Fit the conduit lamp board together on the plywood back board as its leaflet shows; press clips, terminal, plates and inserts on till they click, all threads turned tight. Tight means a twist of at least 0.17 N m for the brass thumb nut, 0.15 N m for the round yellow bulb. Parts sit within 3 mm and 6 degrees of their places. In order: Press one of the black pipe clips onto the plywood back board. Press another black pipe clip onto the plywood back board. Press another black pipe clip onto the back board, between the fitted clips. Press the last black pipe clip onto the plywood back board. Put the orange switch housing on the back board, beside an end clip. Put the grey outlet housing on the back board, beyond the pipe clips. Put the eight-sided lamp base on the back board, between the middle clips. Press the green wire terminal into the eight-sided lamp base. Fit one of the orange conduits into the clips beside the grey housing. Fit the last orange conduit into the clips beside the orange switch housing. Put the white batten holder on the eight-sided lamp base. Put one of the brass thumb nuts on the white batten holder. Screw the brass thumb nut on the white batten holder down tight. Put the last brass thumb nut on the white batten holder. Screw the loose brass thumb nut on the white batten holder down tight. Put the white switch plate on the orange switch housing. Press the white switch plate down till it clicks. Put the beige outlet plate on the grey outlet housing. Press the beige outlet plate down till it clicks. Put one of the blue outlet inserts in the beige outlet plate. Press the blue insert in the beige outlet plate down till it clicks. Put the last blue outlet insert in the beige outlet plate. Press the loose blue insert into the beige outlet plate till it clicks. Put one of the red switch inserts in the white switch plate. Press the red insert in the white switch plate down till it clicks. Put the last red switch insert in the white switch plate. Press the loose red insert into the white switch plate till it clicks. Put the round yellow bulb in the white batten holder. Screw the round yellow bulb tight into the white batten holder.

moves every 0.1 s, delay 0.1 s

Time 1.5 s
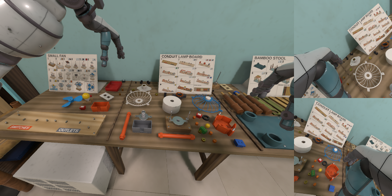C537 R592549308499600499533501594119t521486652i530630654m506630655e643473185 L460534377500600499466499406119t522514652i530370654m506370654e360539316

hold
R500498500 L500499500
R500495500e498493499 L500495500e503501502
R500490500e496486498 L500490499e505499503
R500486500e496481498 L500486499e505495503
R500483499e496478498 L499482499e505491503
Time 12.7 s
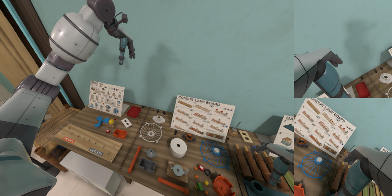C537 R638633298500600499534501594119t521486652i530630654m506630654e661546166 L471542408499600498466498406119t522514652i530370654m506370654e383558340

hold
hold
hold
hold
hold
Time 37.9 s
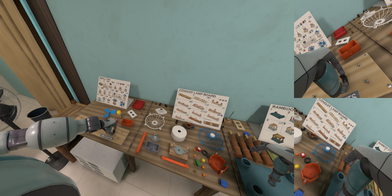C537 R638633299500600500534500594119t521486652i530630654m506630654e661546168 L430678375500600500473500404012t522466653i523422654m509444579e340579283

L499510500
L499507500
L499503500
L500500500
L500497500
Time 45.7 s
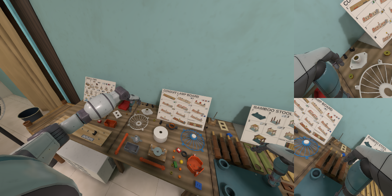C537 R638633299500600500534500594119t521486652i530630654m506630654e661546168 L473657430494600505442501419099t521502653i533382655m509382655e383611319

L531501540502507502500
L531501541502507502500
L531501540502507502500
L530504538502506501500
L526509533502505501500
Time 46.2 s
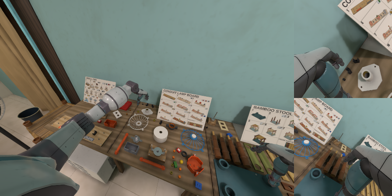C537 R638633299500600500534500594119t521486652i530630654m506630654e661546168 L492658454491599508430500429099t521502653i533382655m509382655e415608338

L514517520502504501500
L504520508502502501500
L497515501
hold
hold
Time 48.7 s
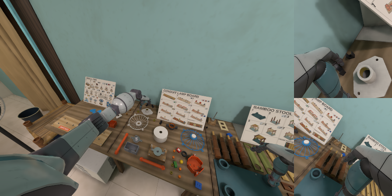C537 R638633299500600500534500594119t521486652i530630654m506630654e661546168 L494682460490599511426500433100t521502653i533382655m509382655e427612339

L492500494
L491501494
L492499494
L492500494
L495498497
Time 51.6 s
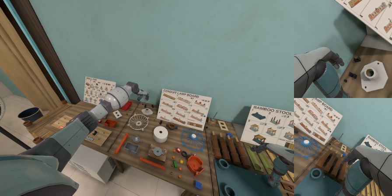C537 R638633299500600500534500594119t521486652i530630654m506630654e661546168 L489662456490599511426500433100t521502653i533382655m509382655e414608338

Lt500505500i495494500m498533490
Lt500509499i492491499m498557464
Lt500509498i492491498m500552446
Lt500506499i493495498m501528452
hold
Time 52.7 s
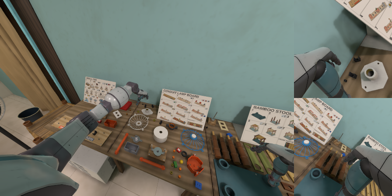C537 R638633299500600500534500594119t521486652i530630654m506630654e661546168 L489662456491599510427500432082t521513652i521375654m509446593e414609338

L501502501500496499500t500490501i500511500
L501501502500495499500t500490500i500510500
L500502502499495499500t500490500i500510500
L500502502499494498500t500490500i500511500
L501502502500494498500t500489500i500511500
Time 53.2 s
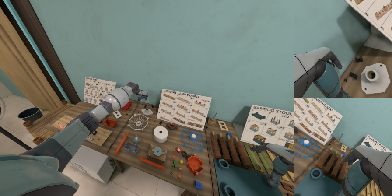C537 R638633299500600500534500594119t521486652i530630654m506630654e661546168 L489663457492599508433501426058t521498653i521394654m509446593e415610338

L501502501500494499500t500489500i500511500
L501502501500494499500t500489500i501511500
L501502501500494499500t500489500i500505500
L500503502500494499500t500490500i500504500
L500502502499493499500t500499500i500503500
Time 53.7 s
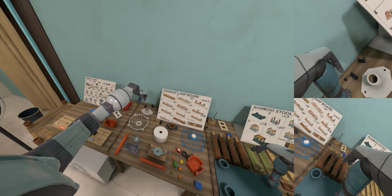C537 R638633299500600500534500594119t521486652i530630654m506630654e661546168 L490664457494600507442502419036t521483653i522408654m509446593e416611337

L500503502499493499500t501490499i502515498m500500497
L500502502500494499500t500499500i500501500m499500500
L500502501500494499500t500496500m500500501
L501502501500494499500i499493501m500500502
L501502502499494499500e502500501
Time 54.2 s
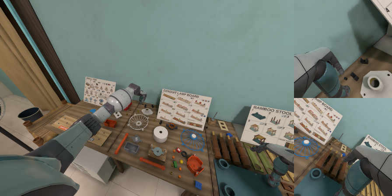C537 R638633299500600500534500594119t521486652i530630654m506630654e661546168 L490665458495600505453502412026t522475653i522412654m509446593e418613337

L501502502499494499500
L501502502499493499500i500499500
L501503501499493499500
L500502501500494499500
L499502502500494499500
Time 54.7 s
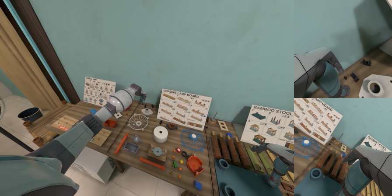C537 R638633299500600500534500594119t521486652i530630654m506630654e661546167 L490666459497600503464502407026t522474653i522410655m509446593e420613337

L500502502499494499500
L500502502499494499500
L501503501499493499500
L500504500499494500500
L500503500500494500500
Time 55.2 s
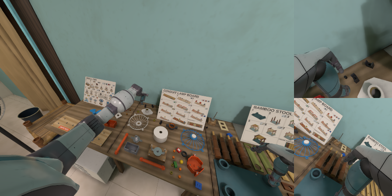C537 R638633299500600500534500594119t521486652i530630654m506630654e661546167 L490668460499600501476501403026t522474653i522410655m509446593e423614337

L500502500500494499500
L500502500499496499500
L500503501500497500500
L500505501500498500500
L500507499
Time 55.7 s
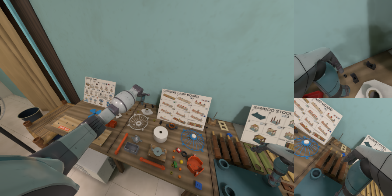C537 R638633299500600500534500594119t521486652i530630654m506630654e661546167 L490669460500600500484500401026t522474653i522410655m509446593e424615336

L500505500
hold
hold
hold
L508505501500499500500
L516511502
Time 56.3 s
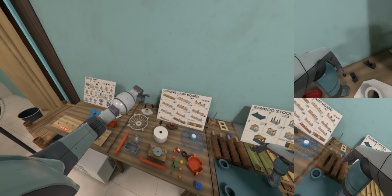C537 R638633299500600500534500594119t521486652i530630654m506630654e661546167 L490671460500600500485500401026t522474653i522410655m509446593e425616336

L517515502500499501500
L512515502
L507515501
L502514500
L500508500
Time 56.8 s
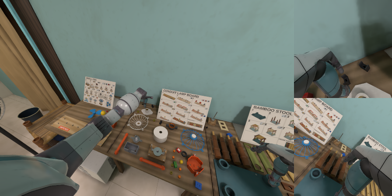C537 R638633299500600500534500594119t521486652i530630654m506630654e661546167 L497678461499600500486500401026t522474653i522410655m509446593e432617337

hold
L500500500
hold
hold
hold
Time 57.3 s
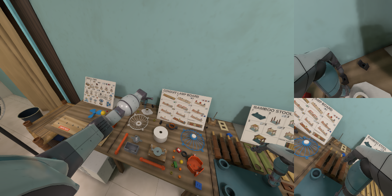C537 R638633299500600500534500594119t521486652i530630654m506630654e661546167 L497681461499600500486500401026t522474653i522410655m509446593e433617337

Lt500496500i500503500
Lt500495500i501505500
Li500505500
Lt499496500i500505500
Lt499496500i500505500
Lt500496500i501505500
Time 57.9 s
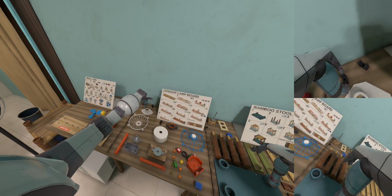C537 R638633299500600500534500594119t521486652i530630654m506630654e661546167 L497681461499600500486500401017t521469653i523416655m509446593e433617337

Lt500496500i500505500
Lt500501500i500501500
Lt501495499i501505499m500500499
Lt501489497i502511497m500501496
Lt501485496i502514496
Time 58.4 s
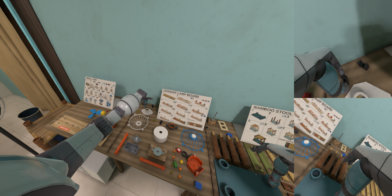C537 R638633299500600500534500594119t521486652i530630654m506630654e661546167 L497681461499600500486500401012t521466653i523420655m509446592e433617337

Lm500500496
L500495500t502485497i502515496m500500496
L500485500m500500496
L500477500m500500496
L500475500m500500496e492492504
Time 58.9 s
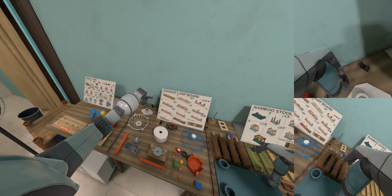C537 R638633299500600500534500594119t521486652i530630654m506630654e661546167 L497675461500600500486500401011t521465653i523420655m509446585e432616337

L500482500
Lm500500496
L500499500
hold
Lm500498498
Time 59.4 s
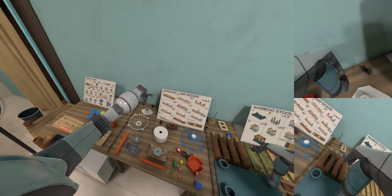C537 R638633299500600500534500594119t521486652i530630654m506630654e661546167 L497670461499600500486500401011t521465653i523420655m509446580e430615338

hold
L500498500
L499487500
L495475498
L482469493
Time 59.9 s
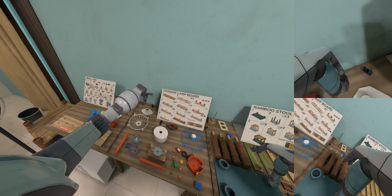C537 R638633299500600500534500594119t521486652i530630654m506630654e661546167 L496664460499600500486500401012t521465653i523420655m509444579e428614338

L468472486500501500500
L457482482499502499500
L451493481
L449500480499501500500e451499480
L450500480e451496479
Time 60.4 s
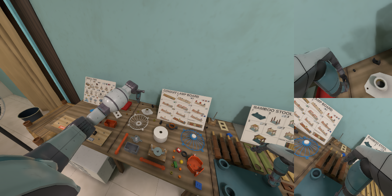C537 R638633299500600500534500594119t521486652i530630654m506630654e661546167 L477656452500600500485500401012t521465653i523420655m509444579e410614333

L450500479499502500500
L449501479
L449500479499501500500
L449500479499501500500
L449501480499502500500
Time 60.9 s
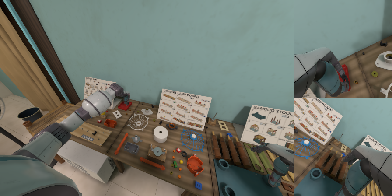C537 R638633299500600500534500594119t521486652i530630654m506630654e661546167 L447656440499600500482500402012t521465653i523420655m509444579e380610317

L449501480
L450501479
L450500479500501499500
L450500480500502499500
L450499480499502500500
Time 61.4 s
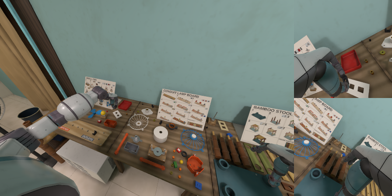C537 R638633299500600500534500594119t521486652i530630654m506630654e661546167 L419656428500600501479501402012t521465653i523420655m509444579e358598302

L450500480e467463476
L450500480499501500500
L450500479
L451501479499501500500
L455500482500502500500
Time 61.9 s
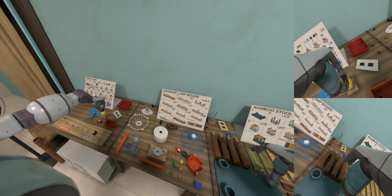C537 R638633299500600500534500594119t521486652i530630654m506630654e661546168 L394657418499600500478500403012t521465653i523420655m509444579e345581291

L460499484
L463500484499501499500
L464500485
L463500486499501500500e503436513
Re501500500 L462499485e504458504
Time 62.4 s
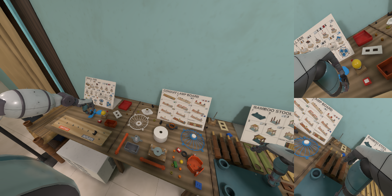C537 R638633299500600500534500594119t521486652i530630654m506630654e661546168 L370657409500600500475500403012t521465653i523420655m509444579e339540291

L459499484
L459500484500501500500
L461502483
L463500484
L461503484
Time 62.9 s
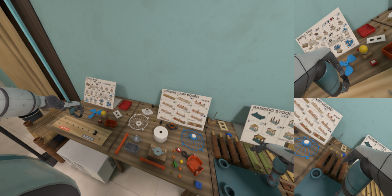C537 R639634299500600500534500594119t521486652i530630654m506630654e662547168 L349657401500600500474500403012t521465653i523420655m509444579e338533286

L459511483499501501500
L463521484
L474532489499501500500
L486537494
L494531498500501501500
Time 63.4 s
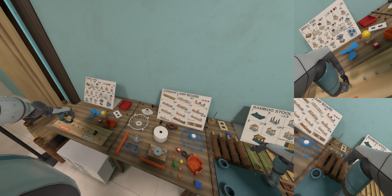C537 R639634299500600500534500594119t521486652i530630654m506630654e662547168 L333669394501600499472499404012t521465653i523420655m509444579e336543285

L499519500
hold
L501501499500500500500
hold
hold
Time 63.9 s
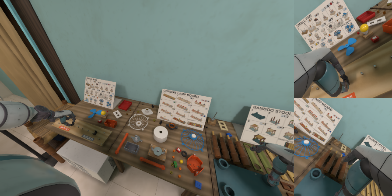C537 R638634299500600500534500594119t521486652i530630654m506630654e661547168 L333674394500600499471499404012t521465653i523420655m509444579e336546286

L501502501501500501500
L501503502501501502500
L501504502
L500503502
L499503502
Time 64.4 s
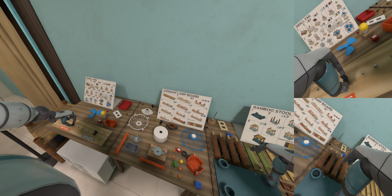C537 R638634299500600500534500594119t521486652i530630654m506630654e661547168 L333676394498600500471500404012t521465653i523420655m509444579e336547286

L499504502
L500505501
L500504500
L500502499
hold
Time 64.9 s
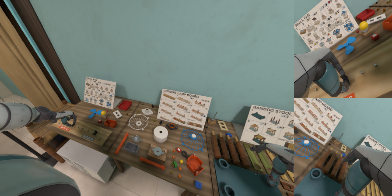C537 R638634299500600500534500594119t521486652i530630654m506630654e661547168 L333677395498600500471500404012t522465653i523420655m509444579e337549287

L500502500
hold
Lt502482495i503517495
L500505500t502478493i503521493
L500508500t502477493i503522493
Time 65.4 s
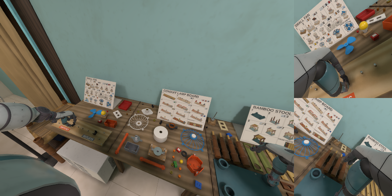C537 R638634299500600500534500594119t521486652i530630654m506630654e661547168 L333677395498600500471500404012t522465653i524420655m509444579e337549287

L500510500t503476493i504523493
L500512500i504523493
L500512500500500500500
L500511500
L500508500
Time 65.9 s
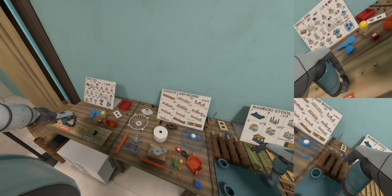C537 R638634300500600500534500594119t521486652i530630654m506630654e661547169 L332678396498600501471501404012t522465653i524421655m509444579e336550288

L500504500
L500501501
L500498501
L500497500
hold
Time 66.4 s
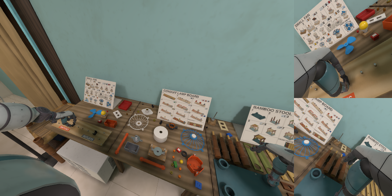C537 R639633299500600500534500594119t521486652i530630654m506630654e662547168 L333677395498600501471500404012t522465653i524421655m509444579e337549286

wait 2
Lt501482495i502517495
Lt501494499i501506499
Lt500501500i500499500
hold
Li500499500
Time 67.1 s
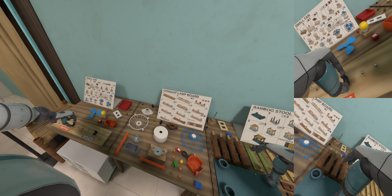C537 R639633299500600500534500594119t521486652i530630654m506630654e662547168 L333677395498600501471500404015t522468654i524419655m509444579e337549286

Lt500500499i500499500
Lt500502500i500497500
Lt500506500i499493500m500501504
Lt500507500i499492500m500502508
Lt500504500i499495500m500502509
Lm500500509
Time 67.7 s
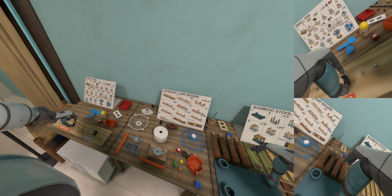C537 R638634299500600500534500594119t521486652i530630654m506630654e662547168 L333677395498600501471500404024t522473653i523412655m509446584e337548286

hold
L500499500m500499504
L500491500
L500481500
L500472500
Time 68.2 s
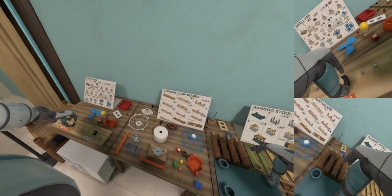C537 R639634299500600500534500594119t521486652i530630654m506630654e662547168 L333674395498600501471500404025t522474653i523411655m509445592e336545285

L500469499
L500472500
L500479500
L500489500
L500497501m500500501
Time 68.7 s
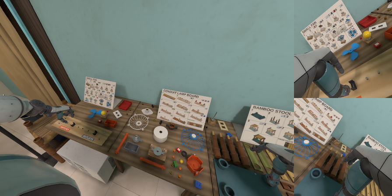C537 R638634299500600500534500594119t521486652i530630654m506630654e661547168 L333660395498600501471500404025t522474653i523411655m509445592e335536282

hold
hold
hold
Lt500504501i500494501m499500505
Lt499516502i500481502m498494527
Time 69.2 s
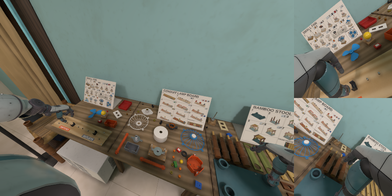C537 R638634299500600500534500594119t521486652i530630654m506630654e661547168 L333660395498600501471500404026t522474654i523409655m509446594e336536282

Lt500530501i507469500m497466552
Lt500533498i510468498m500438552
Lt501524496m502439531
Lt500512497i505490498m502459509
Lm502479500
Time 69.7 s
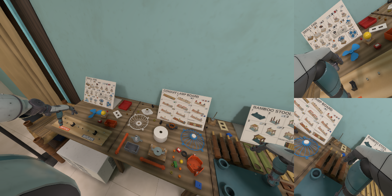C537 R639634299500600500534500594119t521486652i530630654m506630654e662547168 L333660395498600501471500404116t521512652i533371654m509380655e336536282

hold
hold
L512497501500503500500t500498500i500502500m500503500
L525495501500505500500t500495501i500505501m500507500
L539496501500507500500t500492501i500507500m500510500
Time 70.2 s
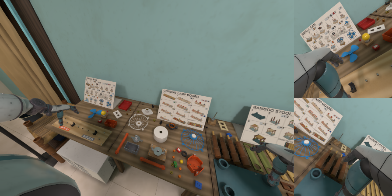C537 R639634299500600500534500594119t521486652i530630654m506630654e662547168 L338659395498600501467500406118t521511652i533373654m509373654e336535282

L550499502500509500500t500491501i500509500m500510500
L555501502499510500500t500490500i500510500m500511500
L556500502499510500500t500490500i500510500m500511500
L555500503500509499500t500489500i500510500m500505500e503504509
L555500503500509499500t500494500i500506500m500505500
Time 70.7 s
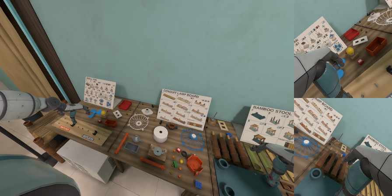C537 R638633299500600500534500594119t521486652i530630654m506630654e661546168 L367658396498600501451500413086t521496653i533389654m509389654e337536285

L556501502499510499500t500494500i500505500m500504500
L557498503500510499500t500492500i500504500m500505500
L556500501500510499500t500499500i500502500m500501500
L555501502500510499500t500501500m500501500
L555500503500509499500t500502500
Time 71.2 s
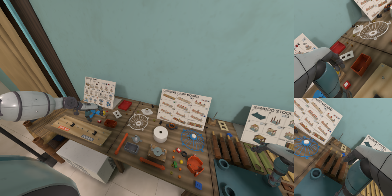C537 R638633299500600500534500594119t521486652i530630654m506630654e661546167 L394658396498600501437499422075t521489653i533394654m509393654e337544288

L555500502499509499500
L555500502500510500500
L555500502500510500500
L555500502500509500500
L555500502500509499500
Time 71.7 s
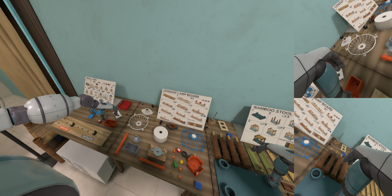C537 R638633299500600500534500594119t521486652i530630654m506630654e661546167 L424658398498600500424499435076t521490653i533394654m509394654e342567293

L555500502500510499500
L555501503500510500500e525536521
L556501503500509500500
L555500502500509500500
L555500501499510500500
